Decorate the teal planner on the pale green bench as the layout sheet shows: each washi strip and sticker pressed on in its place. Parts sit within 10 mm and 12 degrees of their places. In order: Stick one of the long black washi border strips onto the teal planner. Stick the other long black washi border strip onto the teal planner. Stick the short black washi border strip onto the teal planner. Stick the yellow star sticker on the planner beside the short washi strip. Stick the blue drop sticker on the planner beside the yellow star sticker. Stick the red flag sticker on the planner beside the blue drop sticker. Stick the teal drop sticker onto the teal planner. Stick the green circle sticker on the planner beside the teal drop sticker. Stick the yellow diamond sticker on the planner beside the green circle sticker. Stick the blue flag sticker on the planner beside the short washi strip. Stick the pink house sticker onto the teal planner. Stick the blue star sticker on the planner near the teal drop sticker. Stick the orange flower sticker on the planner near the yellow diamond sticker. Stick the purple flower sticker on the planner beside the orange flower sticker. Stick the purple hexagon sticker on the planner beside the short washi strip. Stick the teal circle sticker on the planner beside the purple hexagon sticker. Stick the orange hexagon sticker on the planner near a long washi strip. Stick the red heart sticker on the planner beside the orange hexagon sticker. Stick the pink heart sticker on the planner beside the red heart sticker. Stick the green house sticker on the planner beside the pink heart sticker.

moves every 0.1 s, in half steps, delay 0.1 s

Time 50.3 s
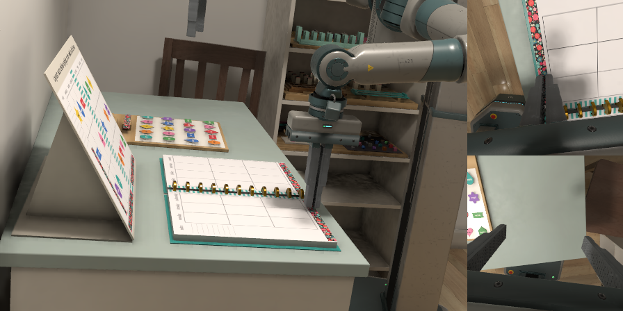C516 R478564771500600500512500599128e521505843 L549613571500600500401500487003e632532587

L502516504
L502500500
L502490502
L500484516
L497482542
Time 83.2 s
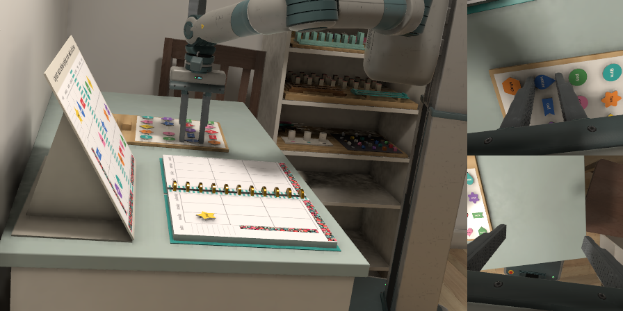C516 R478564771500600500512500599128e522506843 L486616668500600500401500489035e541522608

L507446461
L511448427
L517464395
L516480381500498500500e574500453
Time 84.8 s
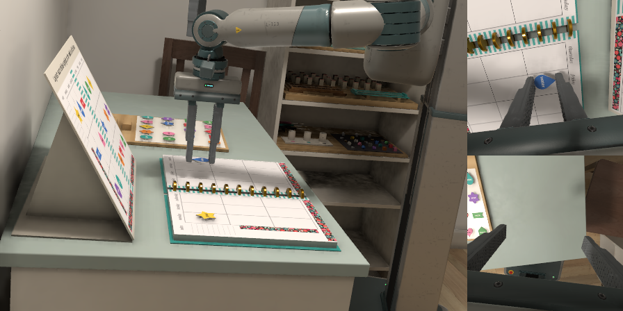C516 R478564771500600500512500599128e522506843 L494606596500600501401501488035e578524588

L517496373
L517498373
L515506377
Re499500494 L514516385e469496508
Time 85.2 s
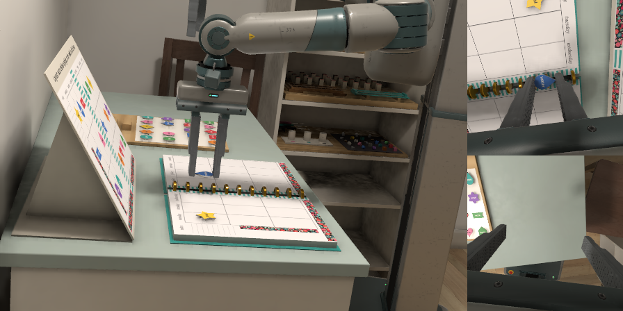C516 R478564771500600500512500599128e522506843 L497606574500600501401500487035e580525587

L510532415
L506538448
L503534478
L503522494498498500500
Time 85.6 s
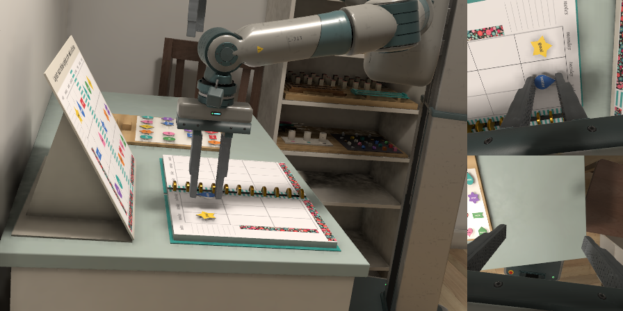C516 R478564771500600500512500599128e522506843 L499611558500600501401500487035e576525588

L502510500
hold
hold
hold
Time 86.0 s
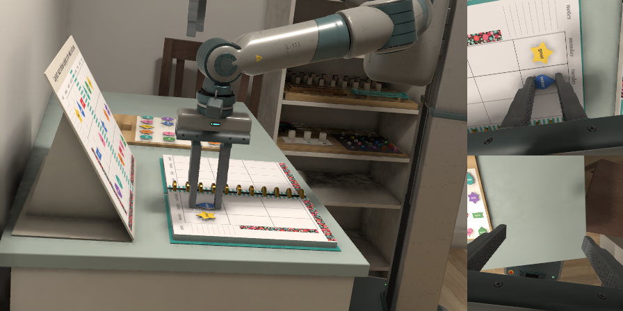C516 R478564771500600500512500599128e522505843 L499615557500600500401500486035e575526589

L502496502500500500510
L502496502500500500508
hold
hold
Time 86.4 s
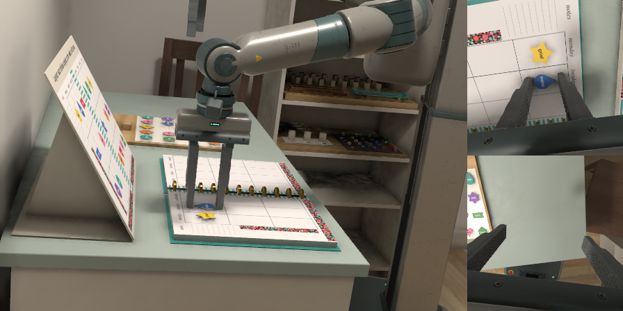C516 R478564771500600500512500599128e522505843 L499615557500600500401500486043e575526589

hold
L504488502
L504482502
L502478502
L502482502500500502464
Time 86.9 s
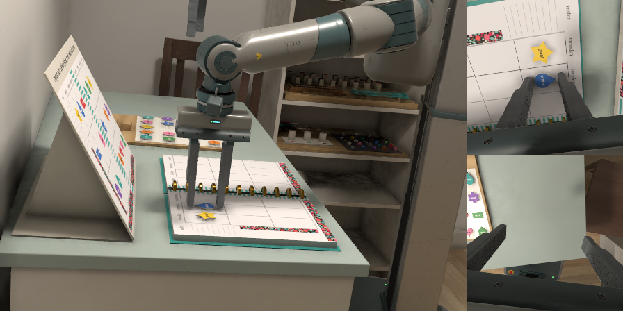C516 R478564771500600500512500599128e522506843 L499613557500600500401500486043e575526589

hold
L504494502
L504498502
L502504502
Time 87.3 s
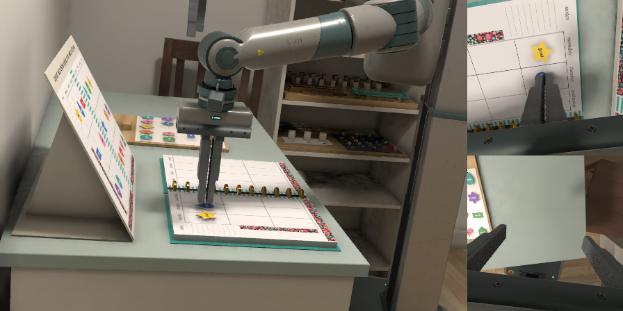C516 R478564771500600500512500599128e522506843 L499612557500600500401500486003e576525588

L502512502
L502518502
hold
hold
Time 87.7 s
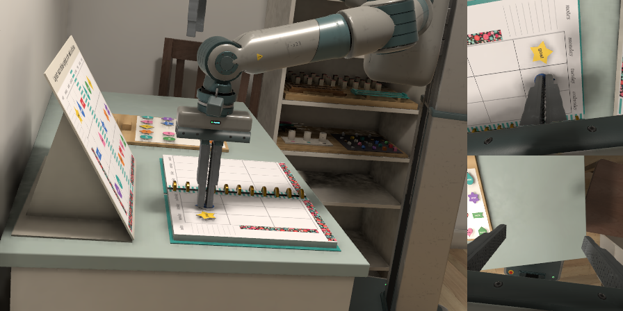C516 R478564771500600500512500599128e522506843 L499614557500600500401500486003e576526589

hold
hold
L503484508
L504466521
L503454557500502500500
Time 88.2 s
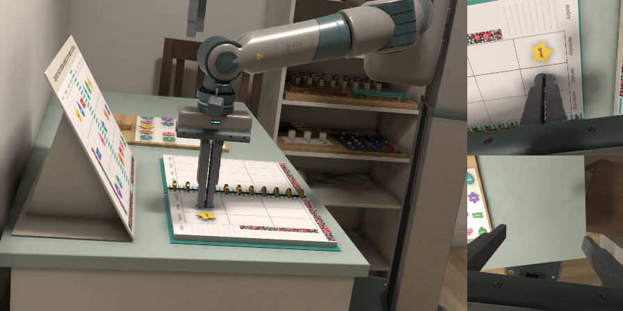C516 R478564771500600500512500599128e522506843 L499613557500600500401500486003e576526589

L503454593
L503470623
L502484635500500500523
L503496639
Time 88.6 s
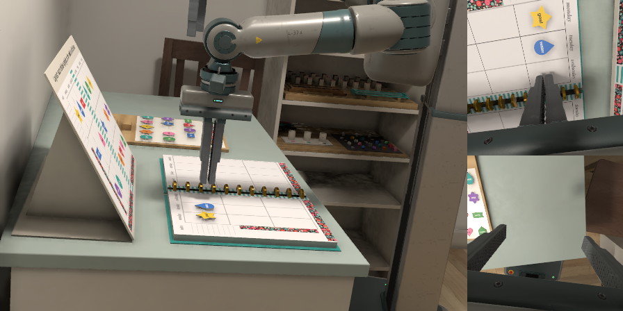C516 R478563771500600500512500599128e522506843 L499607573499600499401499487003e582525587

L503498639
L503498639502502498500
L503498641
L503498641e465492510
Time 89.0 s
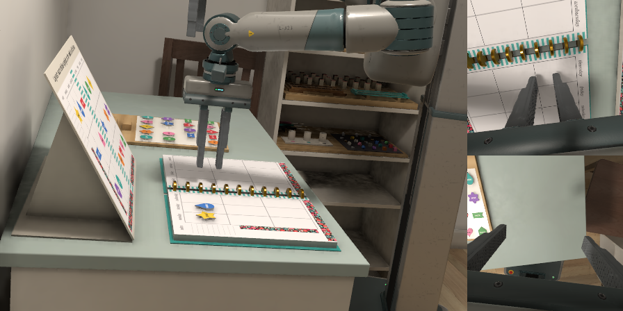C516 R478564771500600500512500599128e522506843 L499607596500600499401499487026e583526587

L503500641e458490511
Re498500496 L501498641e450486514
L503498641e443486519
L503496639502502500500
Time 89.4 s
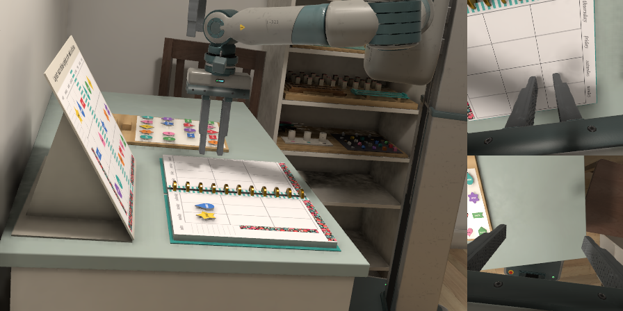C516 R478564771500600500512500599128e522505843 L499607620500600499401500488026e578524588

L503496639
L503498639
L503500639
L501498639e405484549
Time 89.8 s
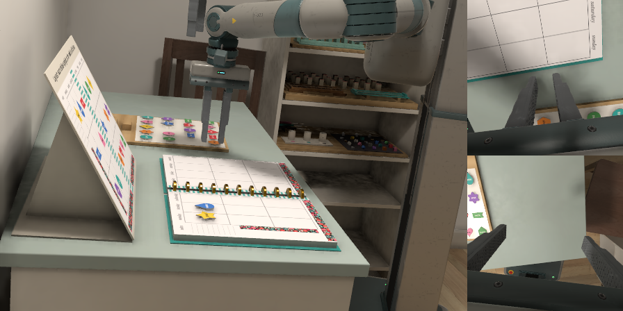C516 R478564771500600500512500599128e522505843 L499607644499600499401499488026e566522592

L503498639e400482556
L503500639
L504504635502502500500
L504516613
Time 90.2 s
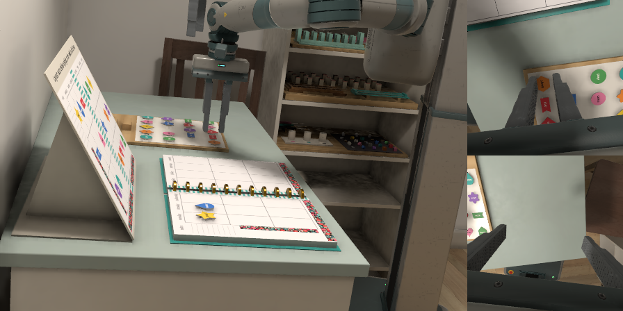C516 R478563771500600500512500599128e522505843 L499607668500600499401500488026e551519601

L502524585
L502522549
hold
L503502506
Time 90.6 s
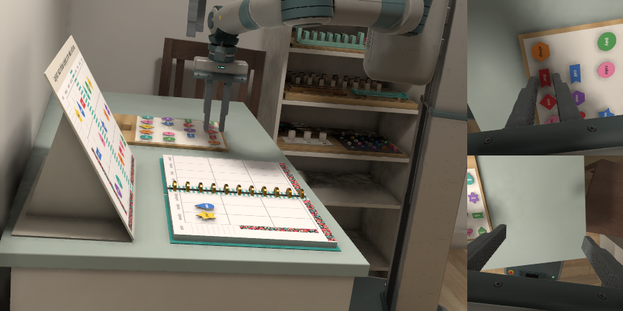C516 R478564771500600500512500599128e522505843 L499611681500600500401500489026e539520609

hold
hold
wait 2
L500498500
hold
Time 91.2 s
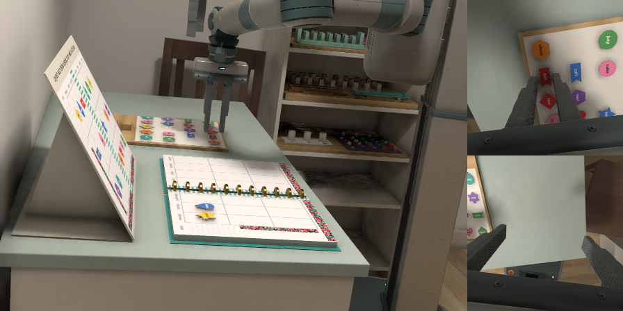C516 R478564771500600500512500599128e522505843 L499611682500600500401500489026e538520610

hold
L502498500
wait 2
L504512500
L504522500
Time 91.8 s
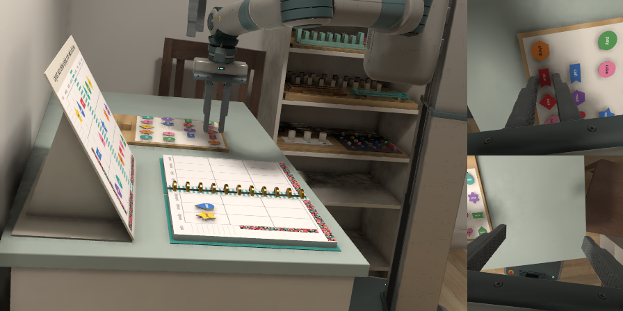C516 R478564771500600500512500599128e522505843 L499611681500600500401500489026e538520610

L504526500e491508509
L502520502
hold
L502502502
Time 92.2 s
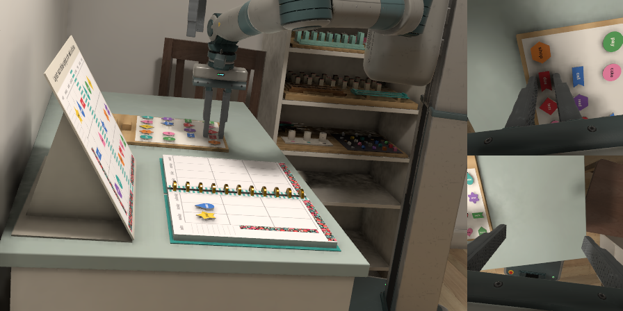C516 R478564771500600500512500599128e522505843 L499615681500600500401500489026e538522610

hold
L502498500500500500485
hold
L502498502
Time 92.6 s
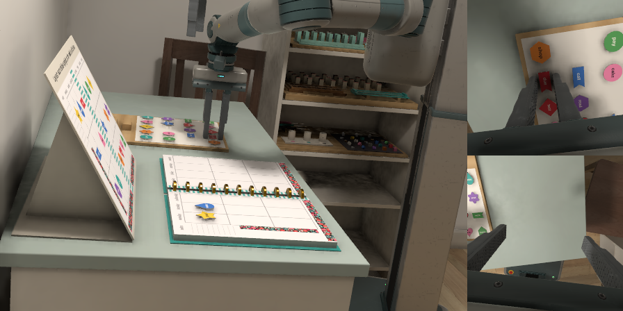C516 R478563771500600500512500599128e522505843 L499616681500600500401500489017e538522610

hold
L502494502
L502478498
L501460490
L501448458
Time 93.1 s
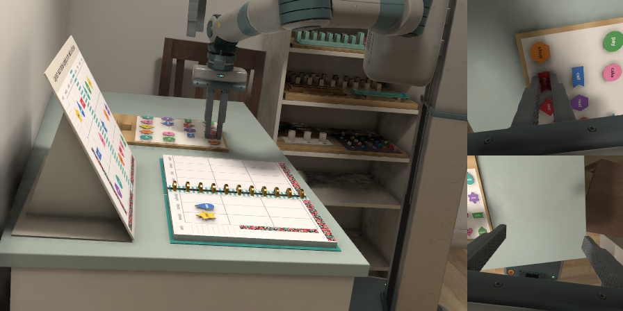C516 R478564771500600500512500599128e522505843 L499615681500600500401500489017e538522610

L501448424
L501464393
L501480379e583500444
L501492373498498500500e578502453
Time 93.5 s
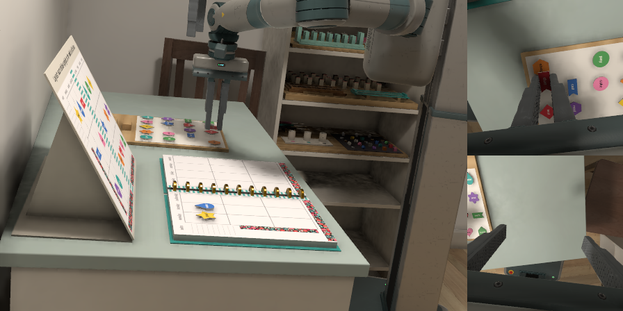C516 R478564771500600500512500599128e522505843 L498607671499600501401500489017e547520603

L500496371
L500498371
L500498371
L500496371
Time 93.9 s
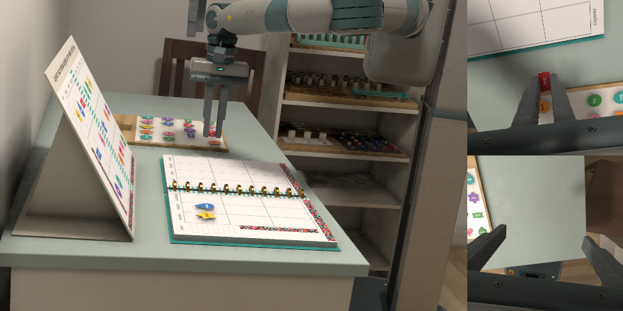C516 R478564771500600500512500599128e522506843 L498606648500600501401500489017e562521594

L501498371498498500500
L501498371e549506482
L500498371
L500496371
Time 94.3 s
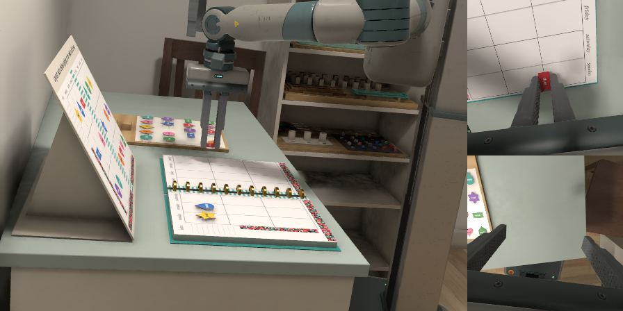C516 R478564771500600500512500599128e522505843 L498606626500600501401500488017e574524589

L500498371
L500496371
L499496373
L499496373498498502500
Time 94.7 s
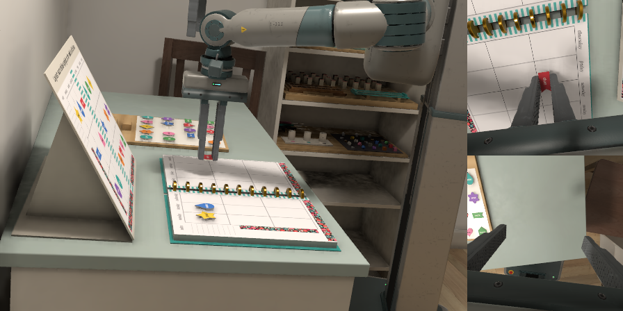C516 R478564771500600500512500599128e522505843 L497606603500600501401500488017e580524587

L499500373
L499506373
L500516383
L500530413
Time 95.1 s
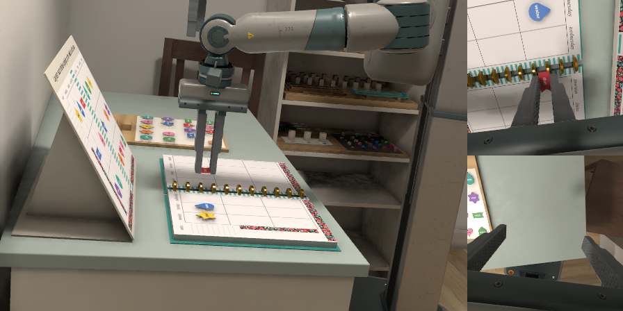C516 R478564771500600500512500599128e522505843 L497607581500600501401500487017e581525587

L500540448498498500500
L499536478
L501524494
L500510502
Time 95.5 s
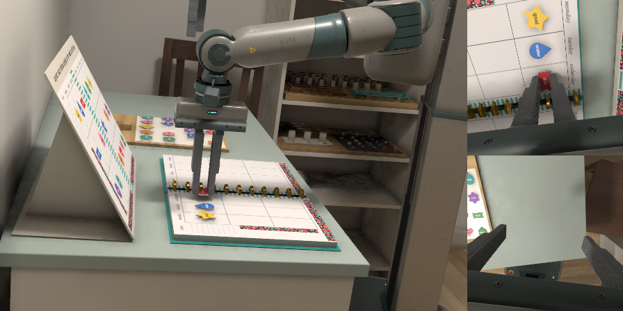C516 R478564771500600500512500599128e522505843 L497613569500600501401500486017e578526588

hold
L502498502
hold
hold
L502496502500500500510
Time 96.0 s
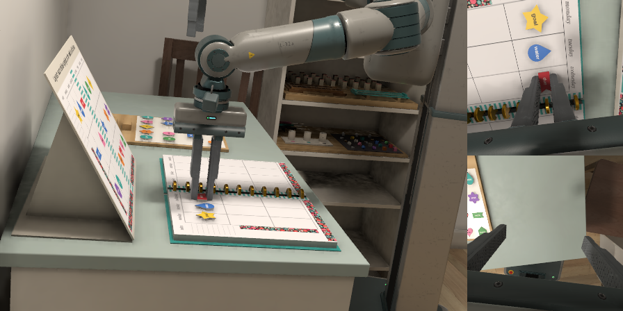C516 R478564771500600500512500599128e522505843 L497615569500600500401500486017e577526588

L502496502500500500508
hold
hold
L502492502
L504484502
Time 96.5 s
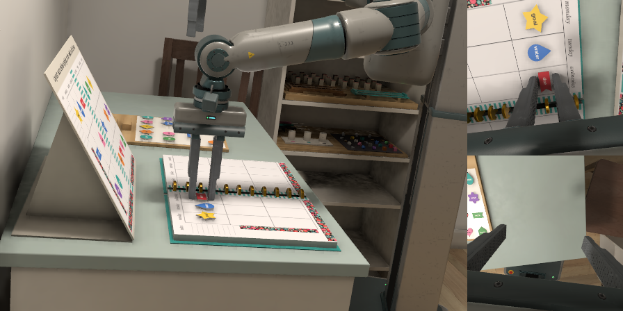C516 R478564771500600500512500599128e522505843 L497615569500600500401500486025e577526588

L504480502
L504480502
hold
hold
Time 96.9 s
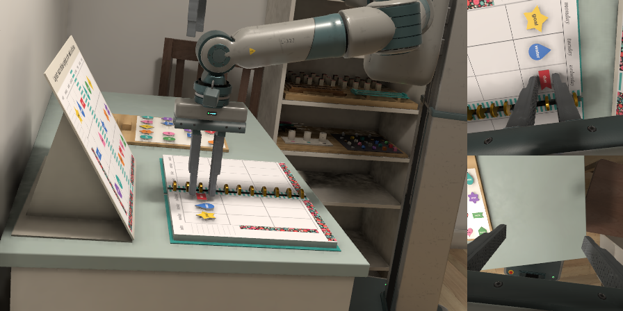C516 R478564771500600500512500599128e522505843 L497612569500600500401500486025e578526588

hold
L502496500498500500481
hold
L502494502
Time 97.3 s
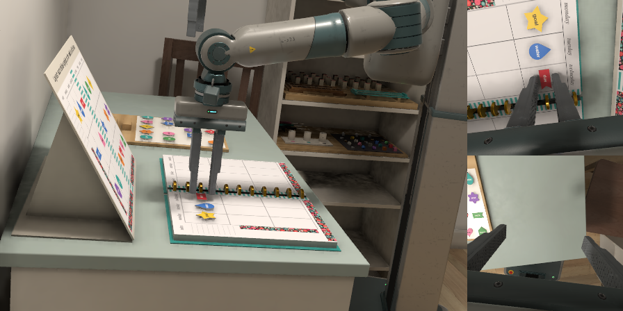C516 R478564771500600500512500599128e522505843 L497612569500600500401500486010e578526588

hold
hold
L502500502
L502506500
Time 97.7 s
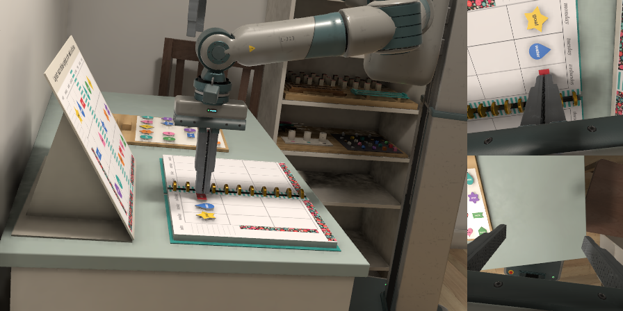C516 R478564771500600500512500599128e522505843 L497612569500600500401500486002e578526588

L502512500
L502516500e490498503
L504514502e490496503
hold
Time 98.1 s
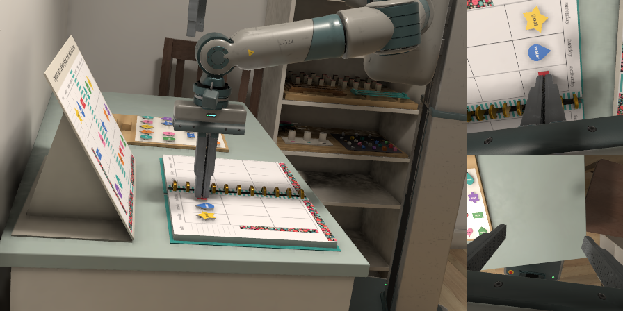C516 R478563771500600500512500599128e522505843 L497614568500600500401500486002e577526588

hold
L504506502502500500500
hold
hold
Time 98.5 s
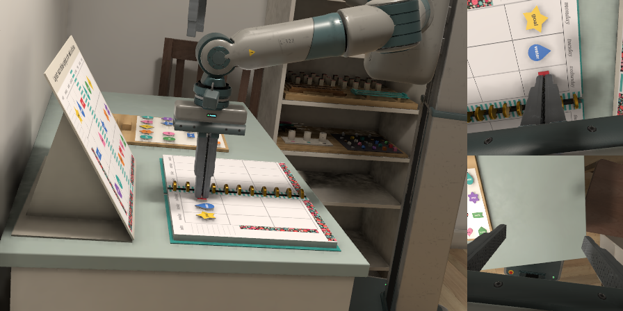C516 R478564771500600500512500599128e522505843 L497614568500600500401500486002e577525588

L501484508
L497464522
L485454557500502500500
L477456594
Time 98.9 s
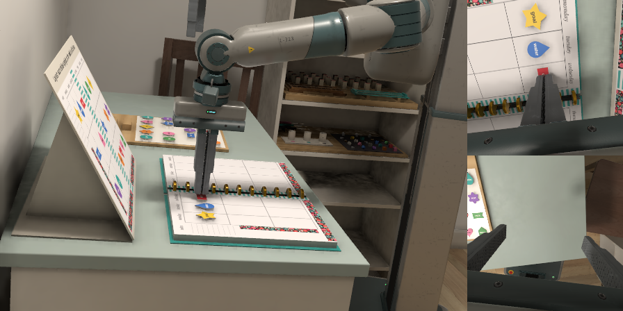C516 R478564770500600500512500599128e522505843 L496611570500600500401500486002e578525588

L467470621
L464484633
Re499502494 L462494634e450488516
L463498637500500500540e443484521
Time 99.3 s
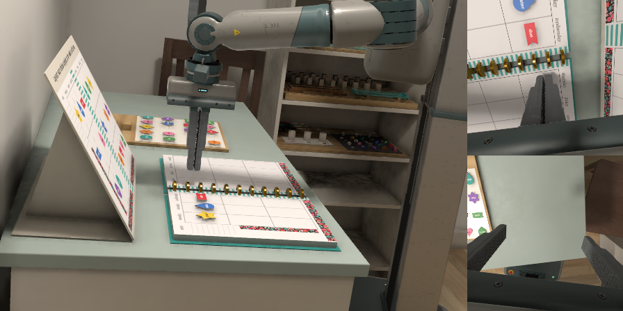C516 R478564771500600500512500599128e522505844 L490607590500600499401500487002e575524589

L464496635502500500540
L463496637502502500538
L464498635
L463498637
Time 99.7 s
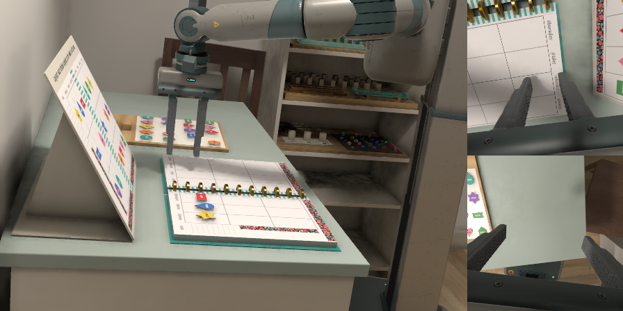C516 R478563771500600500512500599128e522505843 L483607613500600499401500487045e566522592

L464498635e418484544
L463498637e413488550
Re497510496 L463496637e413486556
L463498637e410494562
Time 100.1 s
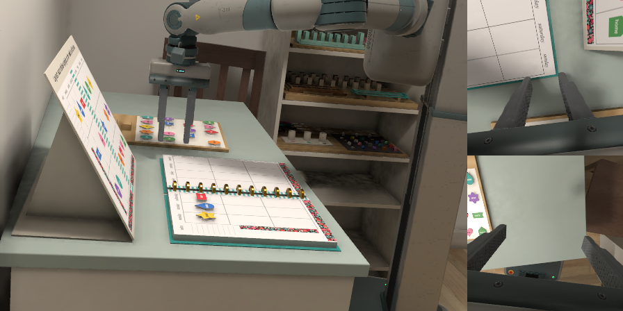C516 R478564771500600500512500599128e522505843 L476607636500600500401500488045e553519599

L464498635e411490568
L462496634
L464496635500502500500
L464496635
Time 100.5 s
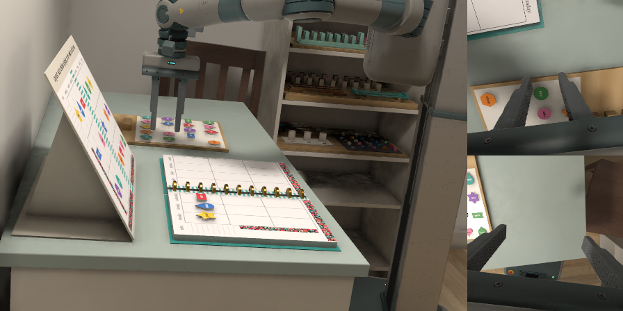C516 R478564771500600500512500599128e522506843 L470607659500600500401500488045e538518610

L463498637
L461498636e422498593
L463498637e423498602
L462496634e429502604
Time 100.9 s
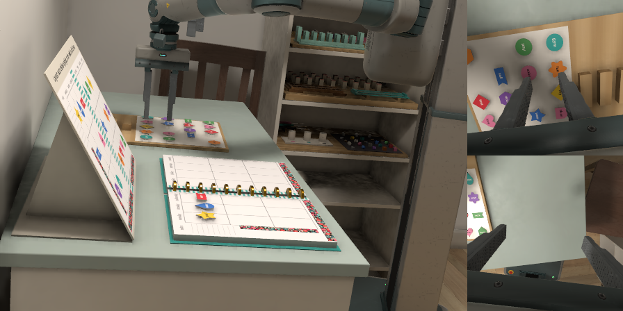C516 R478564771500600500512500599128e522506843 L463607683501600499401501488045e524517625

L464500635500502502500e432506611
L464504631e440510610
L470516611e452516597
L478526582e465526576
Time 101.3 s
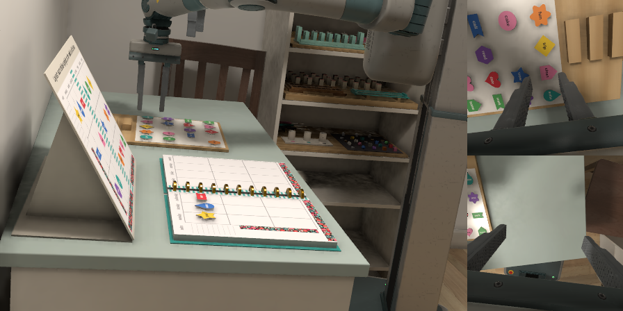C516 R478564771500600500512500599128e522506843 L456608706500600499401500489045e513517643

L488522547e480520546
hold
L501500506
hold
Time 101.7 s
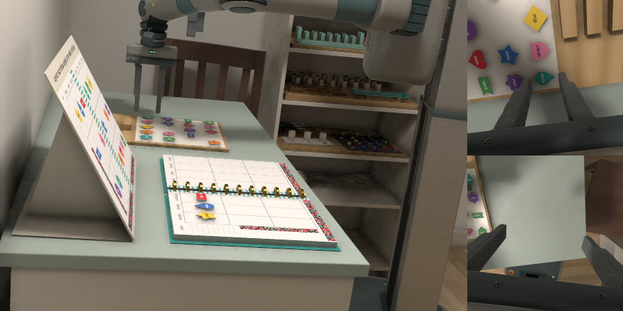C516 R478564771500600500512500599128e522506843 L454611714500600499401500489045e508520652

hold
L500512500
L500522500
L502528500
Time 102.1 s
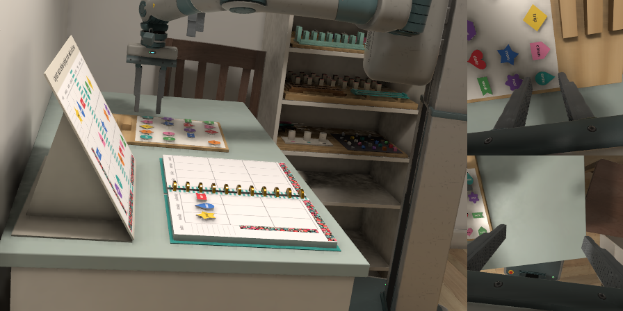C516 R478564771500600500512500599128e522506843 L454612714500600499401500489045e508520652

L502520500
L502510500
L502502500
hold
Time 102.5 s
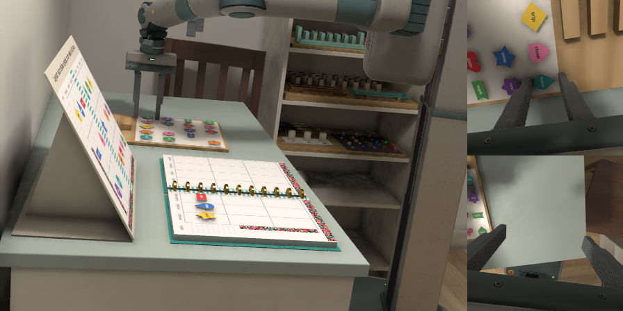C516 R478564771500600500512500599128e522506843 L453616714500600499401500489045e508523653

L502498500500500500485
hold
hold
hold
L502494500
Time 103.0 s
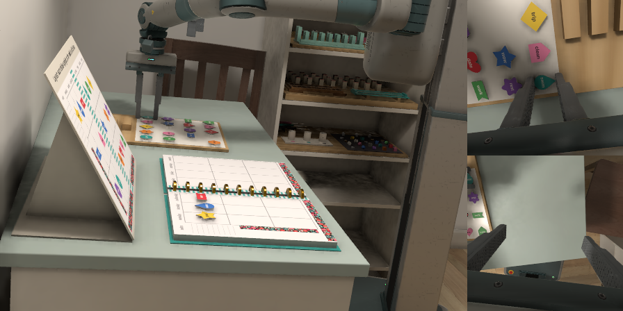C516 R478564771500600500512500599128e522506843 L454616714500600500401500489035e508523653

L504476497
L507456489
L517446458e517472462
L527450425e532468433
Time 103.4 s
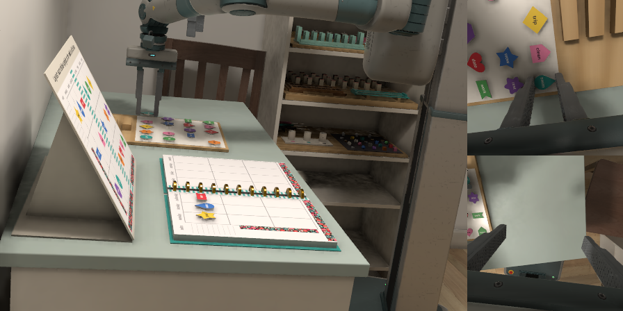C516 R478564771500600500512500599128e522506843 L454612712500600499401500489035e508521652

L537466394
L543480380
L543492374500498498500
L543496374e561502409
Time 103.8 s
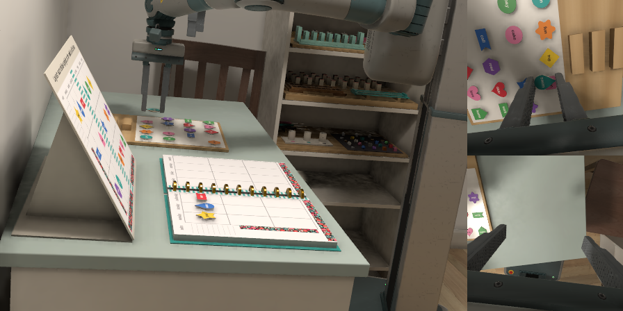C516 R478564771500600500512500599128e522506843 L460606695499600500401499489035e516517637

L543498374e567498411
L545498375
L545498375
L545498375
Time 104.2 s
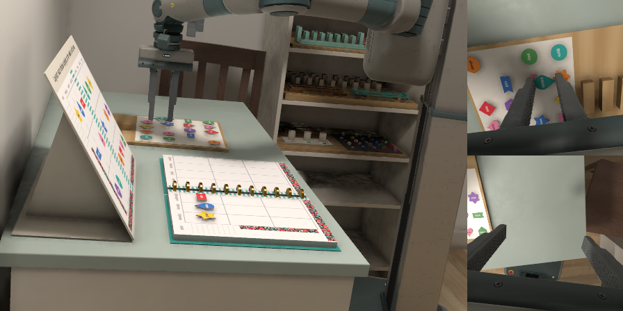C516 R478564771500600500512500599128e522506843 L467606673500600500401500489035e528516620

L543498374500498500500
L543496374e578504435
L543498374
L543498374
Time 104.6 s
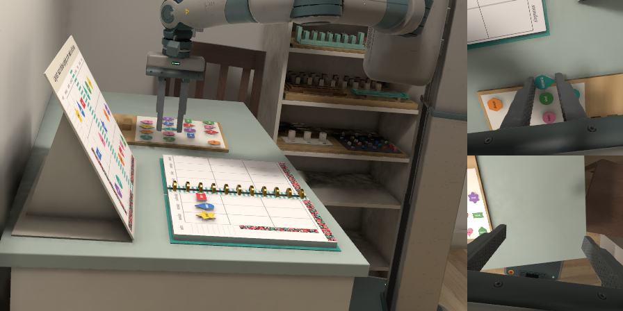C516 R478564771500600500512500599128e522506843 L474606650500600501401500488035e542518606

L543498374
L543496374498498500500
L545496375
L545496375
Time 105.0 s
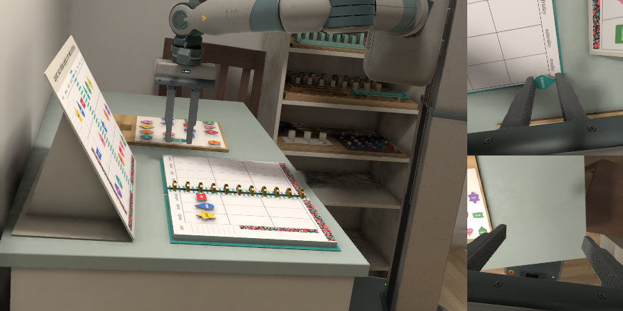C516 R478564771500600500512500599128e522506843 L481606628500600500401500487035e557520597

L543498374e564510471
L543500374e557506477
L543506378
L540516386
